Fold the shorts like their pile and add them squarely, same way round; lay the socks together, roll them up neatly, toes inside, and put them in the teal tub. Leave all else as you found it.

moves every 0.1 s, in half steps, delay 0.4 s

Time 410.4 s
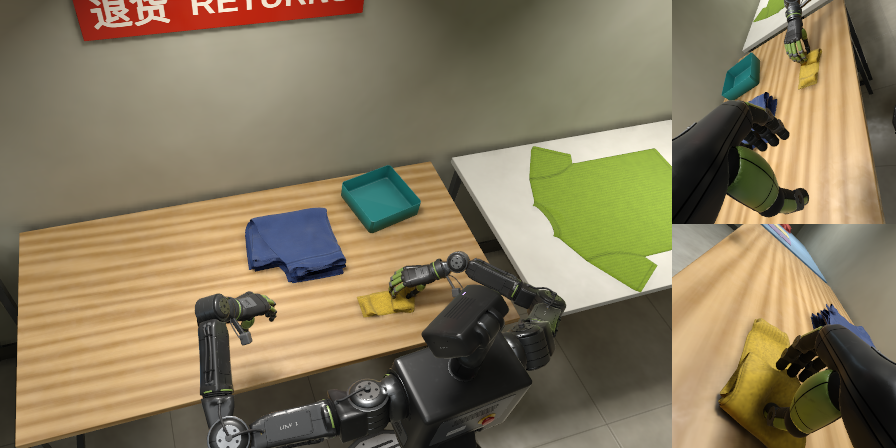C550 R582908521469595496406468489040t515519624i521574626m503574625r487575622l472576609e682866487 L471851455506600506427509432060t515490625i521416625m504416625r487415621l472413610e464825369

R495490497500496500500t501514498i499495499m501497499
R491492496t501516498i500494499e491494508
R487494495500496502500t500510499m500498500l500498500
R487494495t500503500i500498500m500498500r500498500l500497500
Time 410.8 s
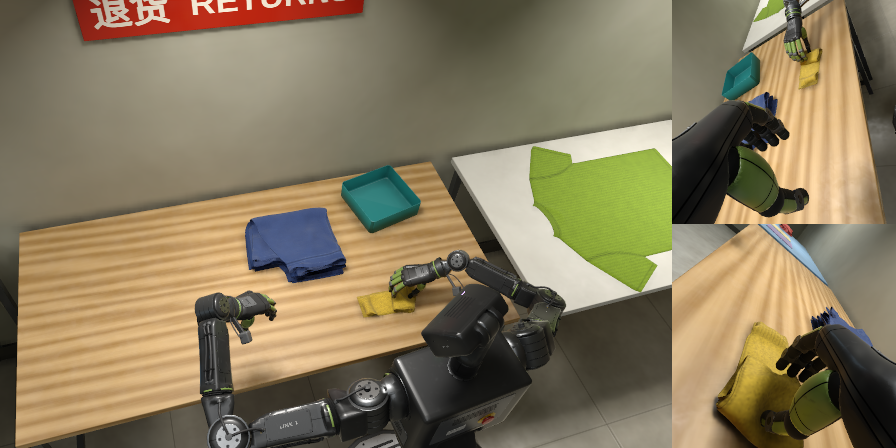C550 R582906521468595496406468487047t514512625i521573626m504574625r487574622l472575609e682866487 L471851456506600506427509432060t515490625i521416625m504416625r487415621l472413610e464825370

R487496495500496500500t500499500m500498500r500497500l500496500
R487494495t500498501m500498501r500496500l500496500
R489496494500498500500t500498501
R489496494500498500500t500498501
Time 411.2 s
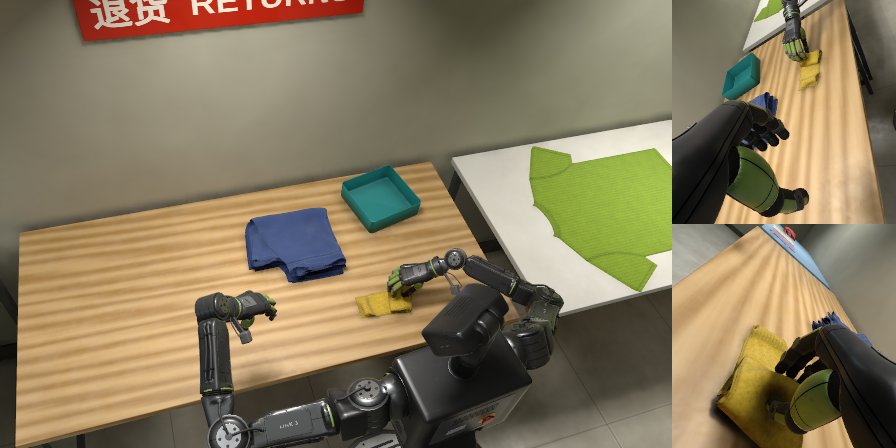C550 R579905520468595495407468485026t515528623i521567624m504571625r487568622l472570609e680865489 L471851456506600506427509432060t515490625i521416625m504416625r487415621l472413610e464825370

R489498496500498500500i500499501m500499500r500498500l500498500
R489498496500496500500m500499500
R489496496m500498500
R487496495t500501500i500499500r500498500l500499500
